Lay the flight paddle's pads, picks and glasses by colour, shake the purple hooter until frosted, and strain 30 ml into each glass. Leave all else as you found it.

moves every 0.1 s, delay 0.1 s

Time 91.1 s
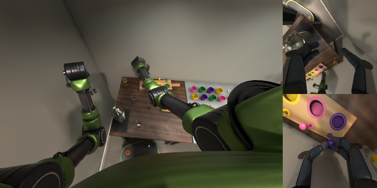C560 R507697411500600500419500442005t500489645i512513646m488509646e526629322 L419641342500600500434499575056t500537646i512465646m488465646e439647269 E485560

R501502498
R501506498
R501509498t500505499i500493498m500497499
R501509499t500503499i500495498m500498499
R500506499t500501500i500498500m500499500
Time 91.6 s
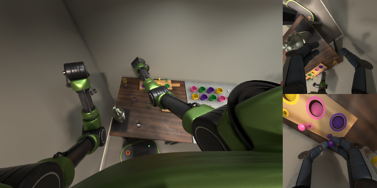C560 R507699411500600500419500442005t500489645i512513646m488509646e526629322 L419640342500600500434499575056t500537646i512465646m488465646e439647269 E485560

Rt500499500i500501500m500501500
Rt500498500i500503500m500502500
Rt500497500i500504500m500504500
hold
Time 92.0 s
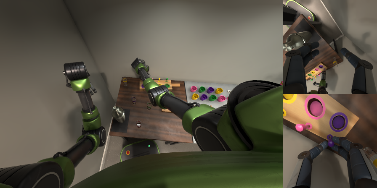C560 R507701411500600500419500442008t500487646i512514647m488510647e525628322 L419641342500600500434499575056t500537646i512465646m488465646e439647269 E485560

hold
Rt500499500i500499500m500503500
R501498499t500499500
R501491499
R499482499500499500500t500496500i500502500m500504500
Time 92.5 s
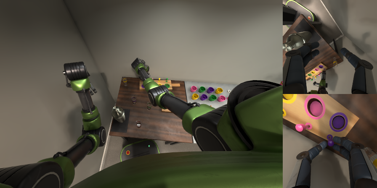C560 R507701411500600500419500442014t500484646i512516647m488515647e525628322 L419641342500600500434499575056t500537646i512465646m488465646e439647269 E485560

R487473497500494500500t500488500i500511500m500512500
R474468496500488500500t500482500i500517500m500518500
R463470495500482500500i500515500
R459476495500478500500m500509500
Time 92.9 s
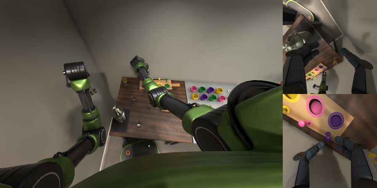C560 R503694411500600500422500437033t500474646i512524647m488525647e525629321 L419640342500600500434499575056t500537646i512465646m488465646e439647269 E485560

R457481495500476500500
R459485495500475500500
R460486495500475500500
R461488495500474500500
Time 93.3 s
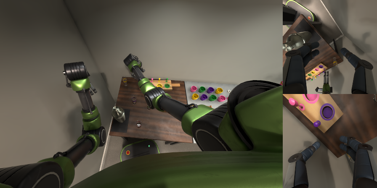C560 R490687410500600500441500419050t500466646i512533647m488533647e520629319 L419641342500600500434500575056t500537646i512465646m488465646e440647269 E485560

R459489495500475501500
R458491495500475501500
R455493495500475501500
R453496494500476501500
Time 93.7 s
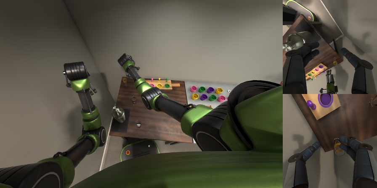C560 R476683408500600500467500406051t500465646i512533647m488533647e516628318 L419640342500600500434499575056t500537646i512465646m488465646e439647269 E485560

R459500495501481501500
R468503496501487500500
R482504497500493500500
hold
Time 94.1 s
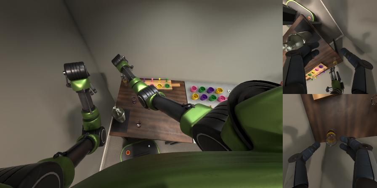C560 R462683407500600500489500401051t500465646i512533647m488533647e511624318 L419641342500600500434499575056t500537646i512465646m488465646e440647269 E485560

R499501498500499501500
hold
R501499499
hold
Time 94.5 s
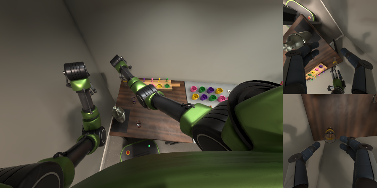C560 R460684406500600500492500400051t500465646i512533647m488533647e510623319 L419641342500600500434500575056t500537646i512465646m488465646e440647269 E485560

R501502499
R501507499
R501514499
R501519499
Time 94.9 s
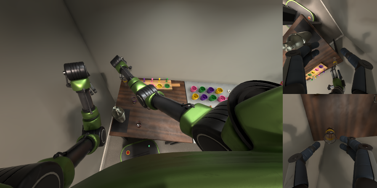C560 R460685407500600500492500400051t500465646i512533647m488533647e510623319 L419641342500600500434500575056t500537646i512465646m488465646e440647269 E485560

R501522499
R501522499
R501520499
R501517499
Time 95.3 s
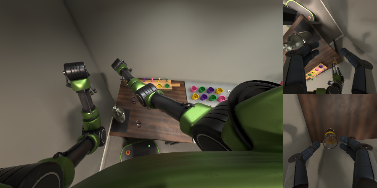C560 R460693407500600500492500400051t500465646i512533647m488533647e509622320 L419641342500600500434499575056t500537646i512465646m488465646e440647269 E485560

R502513498
hold
hold
hold
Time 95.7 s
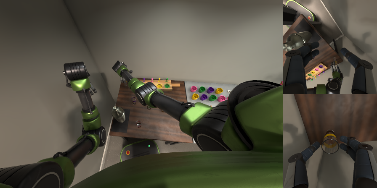C560 R460697407500600500492500400051t500465646i512533647m488533647e508620321 L419641342500600500434499575056t500537646i512465646m488465646e440647269 E485560

R501499499t500506500i500495500m500495500
hold
Rt500506500i500495500m500495500
Rt500506500i500494500m500494500
Rt500506500i500494500m500494500
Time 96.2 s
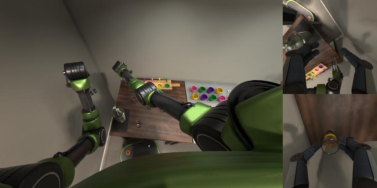C560 R460697407500600500492500400041t500471646i512529647m488529647e508620321 L419641342500600500434499575056t500537646i512465646m488465646e440647269 E485560

Rt500506500i500494500m500494500
Rt500501500i500499500m500498500
Rt500505498i500496499m500497499
Rt500508497i500494498m500495498
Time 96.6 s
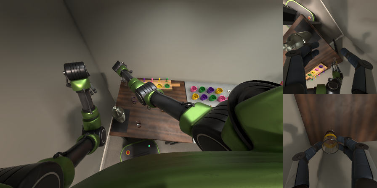C560 R460697407500600500492500400034t500474646i512526647m488525647e508620321 L419641342500600500434499575056t500537646i512465646m488465646e440647269 E485560

Rt500511497i500492498m500493498
R502495499
R503488498t500509497i500492498
R510480498501501500500
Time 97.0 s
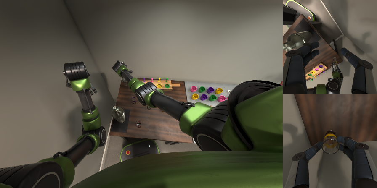C560 R460697407500600500492500400032t500476646i512526647m488525647e508620321 L419641342500600500434500575056t500537646i512465646m488465646e440647269 E485560

R520473497500502500500
R534467495500503500500
R546463494500505500500
R556463493500506500500
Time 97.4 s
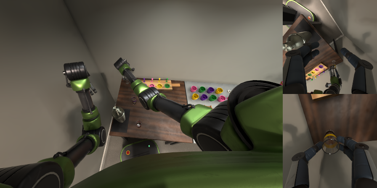C560 R467688406500600500490500401032t500476645i512526647m488525647e513626317 L419641342500600500434500575056t500537646i512465646m488465646e440647269 E485560

R561466492500507500500
R565470492500508499500
R567475492499509499500
R568480492499509499500
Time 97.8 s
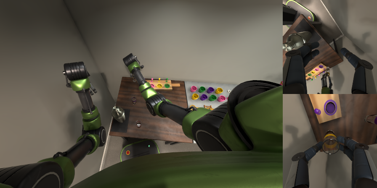C560 R487677404500600501482501402032t500476645i512526647m488525647e523636311 L419641342500600500434500575056t500537646i512465646m488465646e439647269 E485560

R569484492499509500500
R570490491500509500500
R571495491500509500500
R571501491500509499500
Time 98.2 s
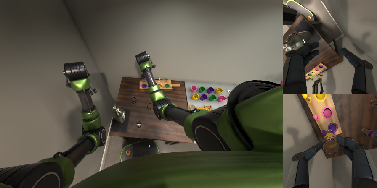C560 R507673402499600500473500404032t500476645i512526647m488525647e533641308 L419641342500600500434500575056t500537646i512465646m488465646e439647269 E485560

R571507492500508499500
R568515492500508499500
R563523492500507500500
R552527493500505500500
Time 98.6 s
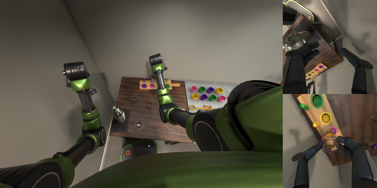C560 R533676400500600500462500407032t500476645i512526647m488525647e542645303 L419640342500600500434500575056t500537646i512465646m488465646e439647270 E485560

R537525495500503500500
R521519497500502499500
R509510498
hold
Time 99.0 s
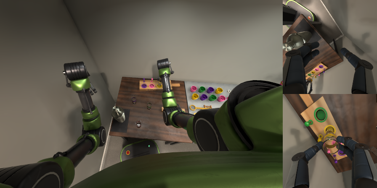C559 R544684399500600500459500409032t500476645i512526647m488525647e546648299 L419640342500600500434499575056t500537646i512465646m488465646e439647270 E485560

hold
hold
R500499499
R500500499
R500505499
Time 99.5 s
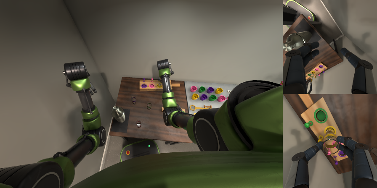C560 R545685399500600500459500409032t500476645i512526647m488525647e547648298 L419640342500600500434499575056t500537646i512465646m488465646e439647270 E485560

R499511499
R499516498
R499517498
R500515499
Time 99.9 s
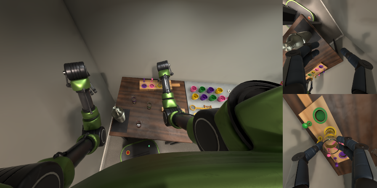C560 R545689399500600500459500409032t500476645i512526647m488525647e547648298 L419641342500600500434499575056t500537646i512465646m488465646e439647270 E485560

R500513499
R500508499
hold
Rt500508498i500491497m500492498
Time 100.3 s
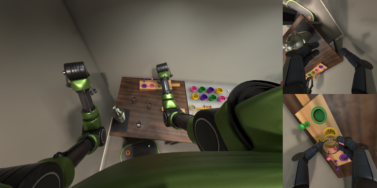C560 R545693399500600500459500409032t500476645i512526647m488525647e547648297 L419640342500600500434499575056t500537646i512465646m488465646e439647270 E485560

hold
hold
hold
R500499499t500506499i500494499m500495499
Rt500502500i500498500m500498500
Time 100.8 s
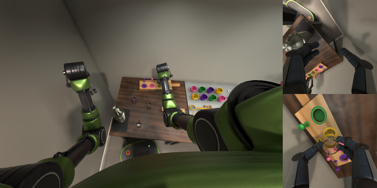C560 R545693399500600500459500409032t500475645i512525647m488524647e547648297 L419640342500600500434499575056t500537646i512465646m488465646e439647270 E485560

Rt500499500i500501500m500501500
Rt500498500i500502500m500502500
Rt500497500i500503500m500504500
Rt500496500i500504500m500505500
Rt500495500
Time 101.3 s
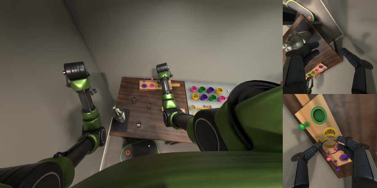C559 R545693399500600500459500409037t500473646i512527647m488527647e547648297 L419640342500600500434499575056t500537646i512465646m488465646e439647270 E485560

hold
hold
hold
R500498499
R500491499
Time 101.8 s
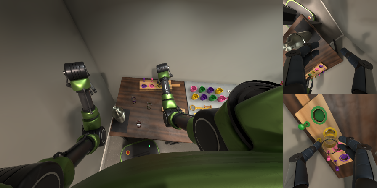C559 R545693399500600500459500409045t500468646i512531647m488531647e547648297 L419640342500600500434499575056t500537646i512465646m488465646e439647270 E485560

R500483498t500498500i500503500m500503500
R497471494
R494464487500499500500
R485465472500498500500
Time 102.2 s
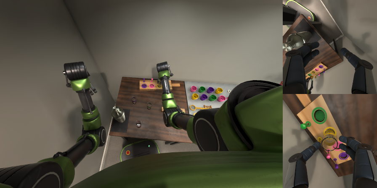C560 R545689398500600500459500409048t500467646i512532647m488532647e547648297 L419641342500600500434499575056t500537646i512465646m488465646e439647270 E485560

R478472456500496500500
R472481444500495500500
R469487439500494500500
R468492438499494500500
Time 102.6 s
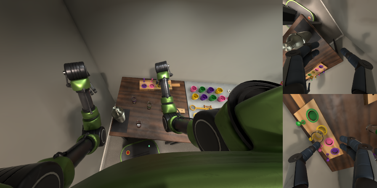C560 R539679387500600501462501408050t500466646i512533647m488533647e546651289 L419641342500600500434500575056t500537646i512465646m488465646e439647269 E485560

R468495438499493501500
R468498438499493501500
R469499437499493501500
R469501437499493500500
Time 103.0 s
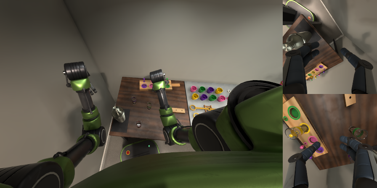C559 R528677366500600501469501405050t500466646i512533647m488533647e547655273 L419641342500600500434500575056t500537646i512465646m488465646e439647270 E485560

R468502437499492500500
R468503437500492500500
R468503438500492501500
R469505438499493501500
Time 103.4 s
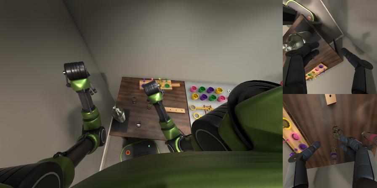C559 R518677346500600501477501403050t500466646i512533647m488533647e552656259 L419641342500600500434500575056t500537646i512465646m488465646e439647270 E485560

R469506438499493501500
R469507438499493500500
R469508438499494500500
R469510440499494500500
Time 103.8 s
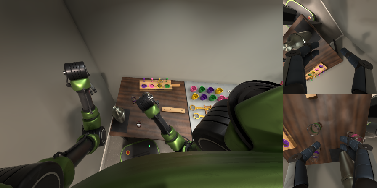C559 R507679326500600501485501401050t500466646i512533647m488533647e562654251 L419641343500600500434499575056t500537646i512465646m488465646e439647270 E485560

R471511443499495501500
R476511454
R483510467
R490507481500499500500
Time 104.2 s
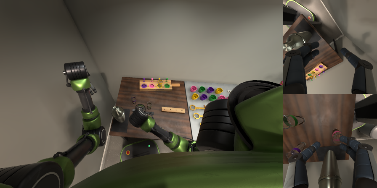C559 R498682307500600501491501400050t500466646i512533647m488533647e569653252 L419641343500600500434499575056t500537646i512465646m488465646e439647270 E485560

hold
hold
hold
hold
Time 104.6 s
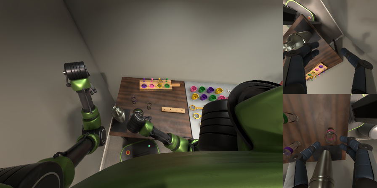C559 R495684303500600501492501400050t500466646i512533647m488533647e571653254 L419641343500600500434499575056t500537646i512465646m488465646e439647270 E485560

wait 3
R500500499
hold
hold
R500505499
R500511499499500500500
R500518498
R500522498
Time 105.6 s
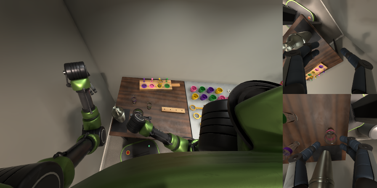C559 R495686302500600500492500400050t500466646i512533647m488533647e571653253 L419641343500600500434499575056t500537646i512465646m488465646e439647270 E485560

R500523498
R500522498
R500519499
R500515499
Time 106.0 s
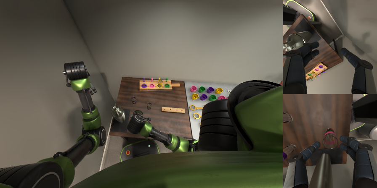C559 R495693302500600499492500400050t500466646i512533647m488533647e572653253 L419641343500600500434499575056t500537646i512465646m488465646e439647270 E485560

R500510499
hold
hold
Rt500505500i500495500m500495500
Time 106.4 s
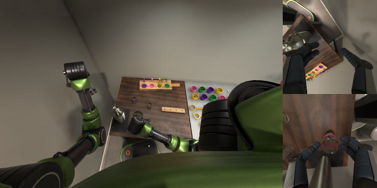C559 R495697302500600499492499400050t500466646i512533647m488533647e573653253 L419641343500600500434499575056t500537646i512465646m488465646e439647270 E485560

hold
Rt500505500i500495500m500495500
Rt500506500i500494500m500494500
Rt500506500i500494500m500494500
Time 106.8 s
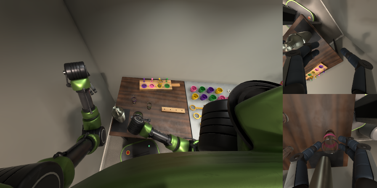C559 R495697302500600500492500400041t500470646i512529647m488529647e573653253 L419641343500600500434499575056t500537646i512465646m488465646e439647270 E485560

Rt500506500i500494500m500494500
Rt500501500i500499500m500494500
Rt500503499i500498499m500498499
Rt500506498i500495499m500497499
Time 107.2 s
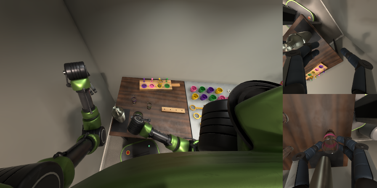C559 R495697302500600499492500400034t500474646i512526647m488524647e573653253 L419641343500600500434499575056t500537646i512465646m488465646e439647270 E485560

Rt500510497i500493498m500495498
R501498499t500508498
R501493500
R501484502
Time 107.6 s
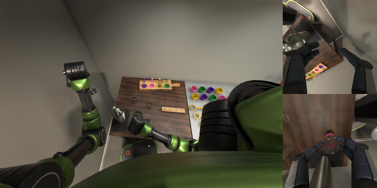C559 R495697302500600499492499400032t500475645i512525647m488524647e573653253 L419641343500600500434499575056t500537646i512465646m488465646e439647270 E485560

R503472509500501501500
R506461517500502500500
R510452528500503500500t500508498
R512448536500504500500i500492498m500494498
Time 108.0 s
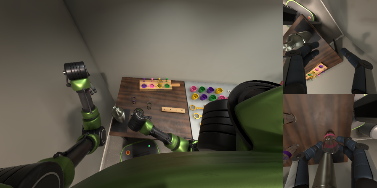C559 R496688306500600499491499400032t500475645i512525647m488524647e571653252 L419641343500600500434499575056t500537646i512465646m488465646e439647270 E485560

R514449543501505500500t500510497m500493498
R516453548501506500500
R519459554501506499500
R520466558500507499500
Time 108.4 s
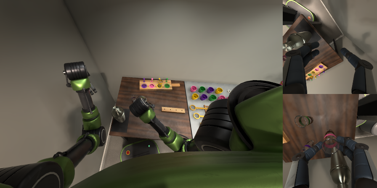C559 R501672320499600499485499401032t500475645i512525647m488523647e560655254 L419641343500600500434499575056t500537646i512465646m488465646e439647270 E485560

R521475561500507499500
R522484563500507500500
R523493565501507500500
R523500566501507500500
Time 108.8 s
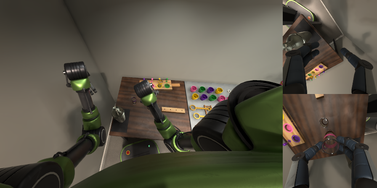C559 R507664341499600498478498403032t500475645i512525647m488523647e548656265 L419641343500600500434499575056t500537646i512465646m488465646e439647270 E485560

R522507565501508499500
R522512565501508499500
R521518563501507499500
R521523562501507500500
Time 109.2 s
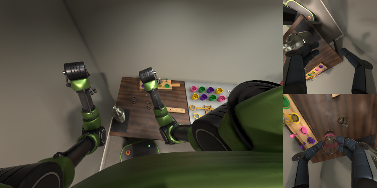C559 R514667363500600499469499405032t500475645i512525647m488523647e542654278 L419641342500600500434499575056t500537646i512465646m488465646e439647270 E485560

R520527561501506500500
R520530559501506500500
R518532557501505500500
R517533553501505500500
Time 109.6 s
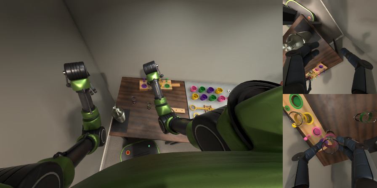C559 R521676383500600498462498407032t500475645i512525647m488523647e541651290 L419641342500600500434499575056t500537646i512465646m488465646e439647270 E485560

R513528542
R509521530
R505512516
hold
